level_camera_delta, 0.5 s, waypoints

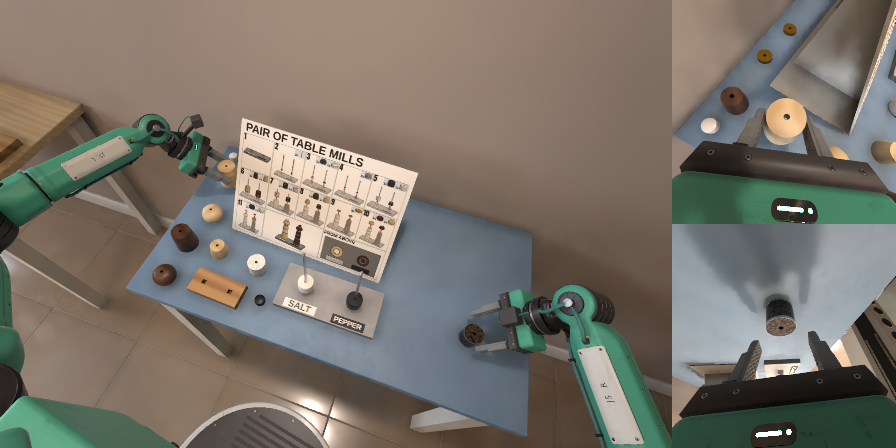R 345 735 207, -50 86 4, -8 0 -100, 66. L -270 731 635, 70 71 4, 6 0 -100, 52. Base. Camera 806, 4 84 54, 100 -4 0

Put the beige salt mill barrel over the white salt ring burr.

R500500499500502500500 L500410420500511500488 B500500500
